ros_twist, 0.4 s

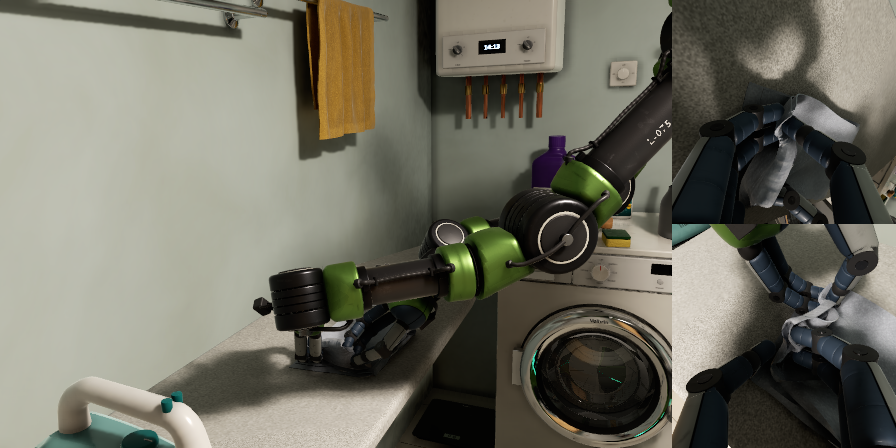R 584 380 911, 64 45 -62, 61 -79 5, 15, tips 0 -17 145, 12 15 146, -12 15 146. L 665 377 906, 26 -48 -84, 26 -80 54, 0, tips 0 6 145, 12 -8 146, -12 -8 146. Camera 218 1182 1318, 43 -88 -22, -90 -43 -4

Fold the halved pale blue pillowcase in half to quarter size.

right_twist: {linear: {x: -0.015, y: -0.008, z: 0.016}, angular: {x: 0.00, y: 0.00, z: 0.00}}
right_gripper: {position: 0.021}
right_thumb: {thumb_x: 0.000, thumb_y: 0.005, thumb_z: -0.001}
right_index: {index_x: 0.000, index_y: -0.006, index_z: -0.001}
right_middle: {middle_x: 0.000, middle_y: -0.005, middle_z: 0.000}
left_twist: {linear: {x: 0.000, y: 0.000, z: 0.000}, angular: {x: 0.00, y: 0.00, z: 0.00}}
left_gripper: {position: 0.000}
left_thumb: {thumb_x: 0.000, thumb_y: 0.000, thumb_z: 0.000}
left_index: {index_x: 0.000, index_y: 0.000, index_z: 0.000}
left_middle: {middle_x: 0.000, middle_y: 0.000, middle_z: 0.000}
